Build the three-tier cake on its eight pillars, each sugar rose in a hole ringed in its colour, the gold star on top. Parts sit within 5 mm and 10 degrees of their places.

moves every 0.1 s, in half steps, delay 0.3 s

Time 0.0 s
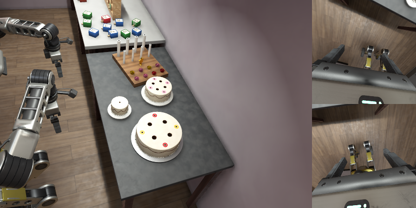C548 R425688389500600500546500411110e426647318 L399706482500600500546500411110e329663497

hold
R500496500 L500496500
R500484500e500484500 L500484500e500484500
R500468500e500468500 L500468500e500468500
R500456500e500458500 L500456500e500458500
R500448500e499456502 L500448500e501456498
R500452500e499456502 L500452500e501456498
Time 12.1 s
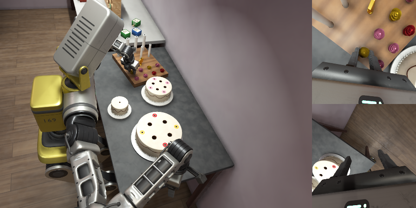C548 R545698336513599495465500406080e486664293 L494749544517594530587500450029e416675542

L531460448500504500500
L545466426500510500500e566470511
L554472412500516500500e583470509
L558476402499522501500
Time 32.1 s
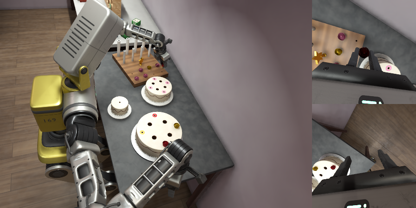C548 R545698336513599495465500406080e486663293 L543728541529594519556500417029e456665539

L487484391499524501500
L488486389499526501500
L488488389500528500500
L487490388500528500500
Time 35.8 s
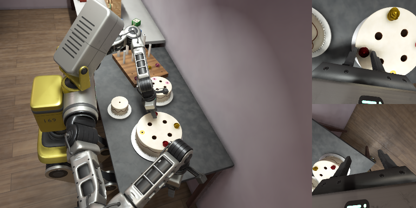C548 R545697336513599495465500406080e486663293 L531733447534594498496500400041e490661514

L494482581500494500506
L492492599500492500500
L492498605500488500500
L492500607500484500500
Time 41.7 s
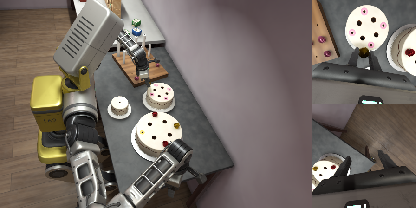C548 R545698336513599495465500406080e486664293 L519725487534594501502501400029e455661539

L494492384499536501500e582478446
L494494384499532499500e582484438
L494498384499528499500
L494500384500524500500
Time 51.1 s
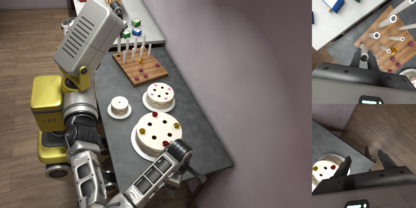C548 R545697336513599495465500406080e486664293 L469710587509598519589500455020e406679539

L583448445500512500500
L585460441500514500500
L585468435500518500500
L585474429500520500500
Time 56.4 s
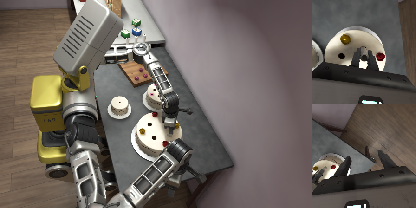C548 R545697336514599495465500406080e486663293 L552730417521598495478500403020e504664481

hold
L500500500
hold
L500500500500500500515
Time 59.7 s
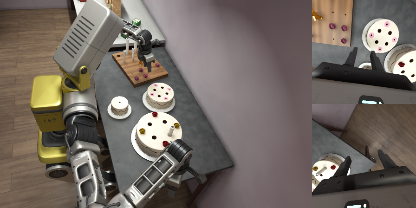C548 R545698336513599495465500406080e486664293 L514710514518598510552499415039e440662542

L458500607500468500500
L458502607500468500500
L456502607501468501500
L457504605501472501500
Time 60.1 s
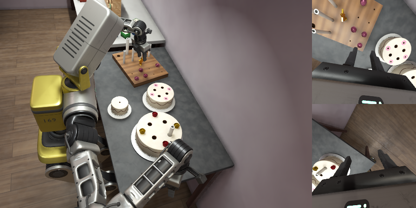C548 R545698336513599495465500406080e486664293 L505710536514598514572499431039e427668543

L457504605501474499500
L457506605501476499500
L457508605501478501500
L460512605501480501500
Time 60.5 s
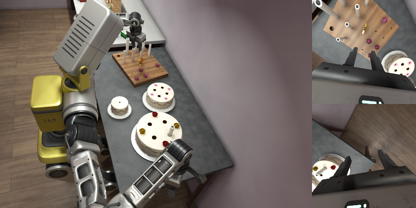C548 R545698336513599495465500406080e486664293 L495710559511598517585499448039e419671542

L461516604501484499500
L460522600501488499500
L463526594501492501500
L475532569501496501500
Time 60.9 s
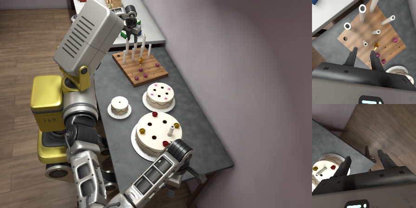C548 R545698336513599495465500406080e486664293 L486713581508598518592500461039e417672542

L486534541
L493524518
hold
hold
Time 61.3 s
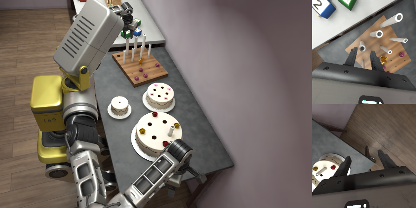C548 R545698336513599495465500406080e486664293 L480719596507598519593500464039e419672542

hold
hold
L503512500
L503526500
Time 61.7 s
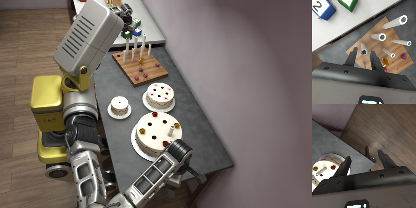C548 R545698336513599495465500406080e486664293 L480721597507598519593500464039e419672542

L503534500
L503534500
L503530500
L500526500
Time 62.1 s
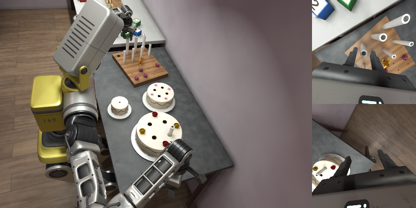C548 R545698336513599495465500406080e486664293 L480725597507598519593500464039e419672542

L500516500
hold
hold
L500500500500500500474
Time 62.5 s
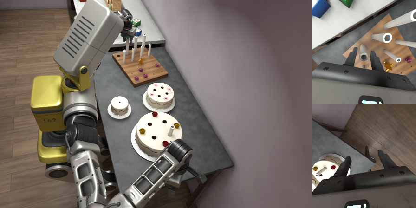C548 R545697336513599495465500406080e486663293 L481730597507598519593500464039e420673543

hold
hold
hold
L499496499500500500492
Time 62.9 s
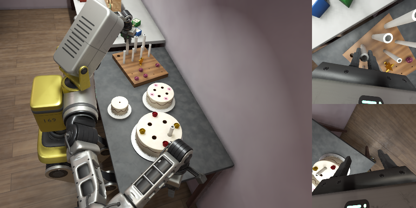C548 R545698336513599495465500406080e486663293 L481730597507598519593500464020e420673543

L500478500
L500456500
L500442500
L500436497
L500426492
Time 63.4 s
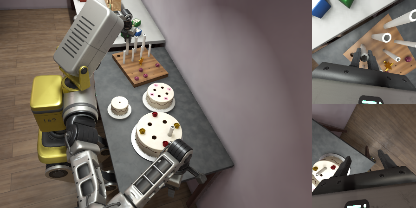C548 R545698336513599495465500406080e486664293 L481724597507598519593500464020e419672542

L502416482500502500500
L504412460500506500500
L507418438500508500500
L509430420500512500500
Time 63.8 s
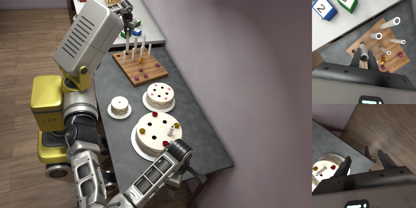C548 R545698336513599495465500406080e486663293 L481710595508598519593500464020e420671543

L512444405499516501500
L516458398499518501500
L519468396499520501500
L522476393499522501500
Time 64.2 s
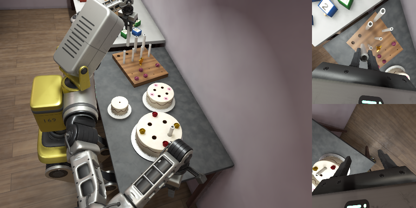C548 R545697336513599495465500406080e486663293 L482695579510598519590500456020e417671542

L525480390499526499500
L529486389499528499500
L532490389497528500500
L533494390499530501500
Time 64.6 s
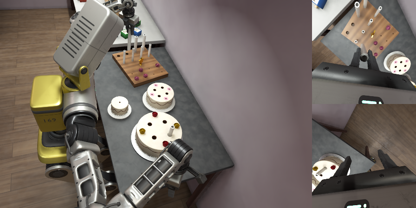C548 R545698336513599495465500406080e486663293 L487689557512598518581500442020e417670542

L536498390499532501500e538478502
L537500392497532500500e542472501
L539500390497532500500
L540504392497532500500
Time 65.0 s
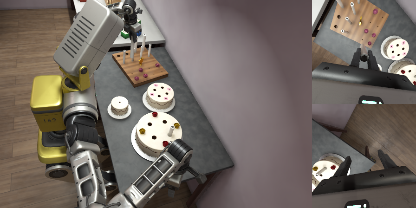C548 R545697336513599495465500406080e486663293 L494687534515598515567501426020e424667543

L543506395499532501500
L544506396499532501500
L546508395499532499500e577470484
L547510396499532499500e578468477
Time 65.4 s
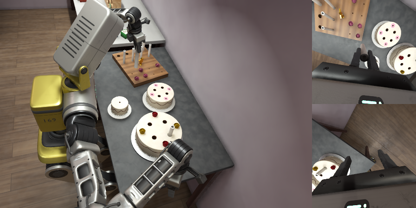C548 R545697336513599495465500406080e486663293 L502687512518598510548500412020e436661542

L549510398499532499500e583470470
L551510401500530500500
L553514402500528500500
L554514403499524499500
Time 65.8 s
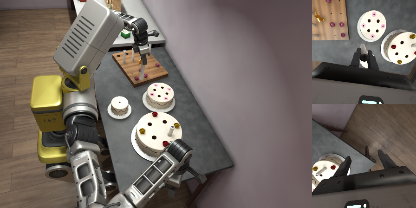C548 R545698336513599495465500406080e486664293 L512689490520598506526500404020e454655538

L556516405499524499500
L557518406499522499500e578488439
L558522408499520499500
L561524411499516499500
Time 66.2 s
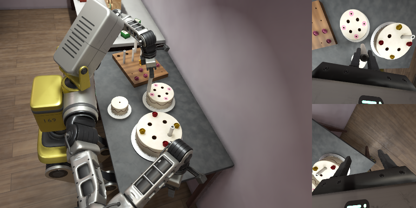C548 R545697336513599495465500406080e486664293 L523692469521598502508500400020e473652527

L562528415500514500500
L564534419500510500500
L558540428499508499500
L543542450
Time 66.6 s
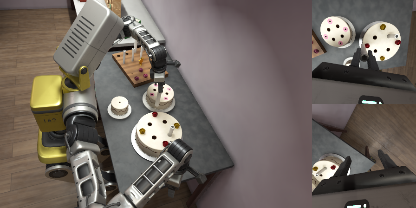C548 R545697336513599495465500406080e486664293 L536697450520598499495500400020e488651512

L527538471
L513524490
L504508499500500500500
hold
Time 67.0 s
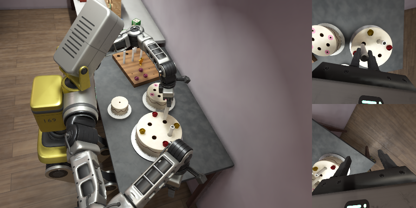C548 R545698336513599495465500406080e486664293 L546707438521598498491500400020e497656501

hold
L499504501
L499510501
L499520501
L499528501
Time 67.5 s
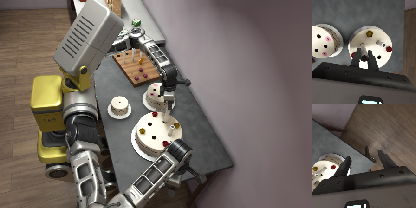C548 R545698336513599495465500406080e486664293 L546707438521598498491500400020e497656500

L500548500
L500568500
L500582500
L500582500
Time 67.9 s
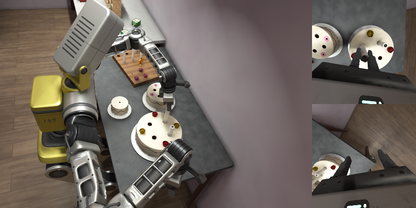C548 R545697336513599495465500406080e486663293 L546711438521598498491500400020e497659501

L500572500
L500558500
L500536500
hold
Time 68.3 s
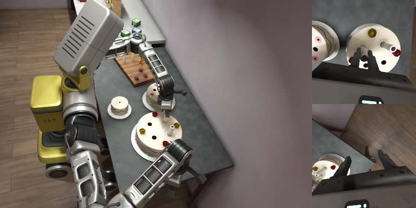C548 R545697336513599495465500406080e486664293 L546726438521598498491500400020e498667501

L500510500
L499502501
L499500501
hold
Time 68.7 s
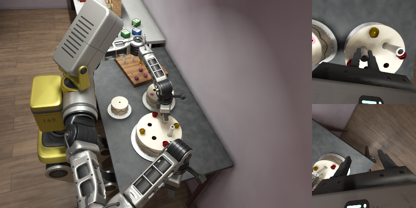C548 R545697336514599495465500406080e486664293 L546730438521598498491500400020e498668501

L500500500
hold
L500500500500500500514
hold
hold
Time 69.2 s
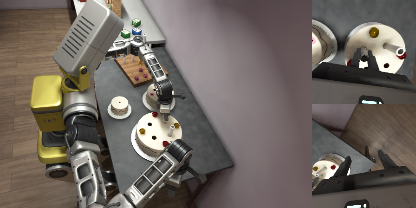C548 R545697336513599495465500406080e486664293 L546730438521598498491500400020e498668501

hold
L500496500
L500478500
L500456500
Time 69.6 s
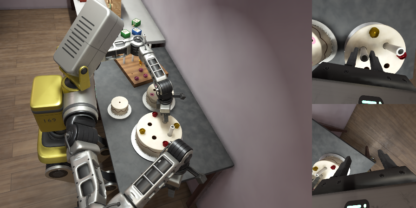C548 R545697336513599495465500406080e486664293 L546730438521598498491500400034e498668501

L501444501e497464497
L499444504
L491454528
L483468558501498501504
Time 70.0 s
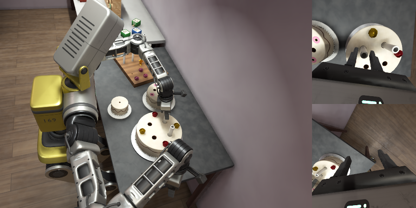C548 R545697336513599495465500406080e486663293 L546722438521598498491500400034e498663501

L476478584500494500500
L470484598500492500500
L468488605501488499500
L470490607501484499500
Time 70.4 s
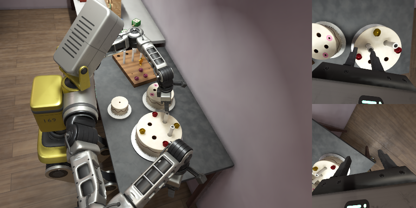C548 R545698336513599495465500406080e486664293 L542714449521598498493500400038e492659510

L470492607501480499500
L470492607501478499500
L468494605503476497500
L467494607503476497500e421500545
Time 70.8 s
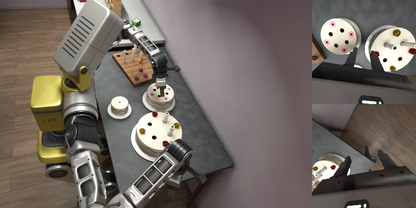C548 R545698336513599495465500406080e486664293 L536712471522597501504500400038e477660526

L468496608501472499500
L468494608501470499500
L468496608503470497500
L470496607503470497500
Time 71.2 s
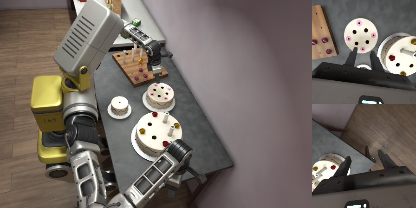C548 R545698336513599495465500406080e486664293 L529711494524597506523501403038e460661537

L468496608503468497500
L468498608503466497500
L468498608503466497500
L467500607503468497500
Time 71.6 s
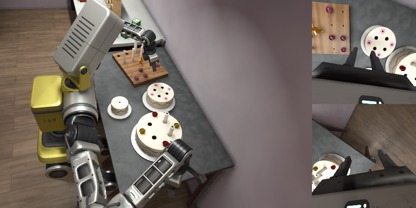C548 R545697336513599495465500406080e486664293 L522710517523596513544501410038e445665542

L467500607503468497500
L468500608503468497500
L468500608503470497500
L467502607503472497500
